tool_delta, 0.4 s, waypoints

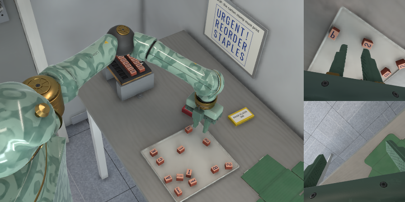R 106 804 143, 0 100 0, 2 0 100, 110. L 169 990 765, 0 100 -1, 79 0 -61, 27. Base. Camera 1066, 0 75 66, 100 0 0

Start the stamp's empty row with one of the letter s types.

R500500500500500500500 L495532514499501515500 B500500500
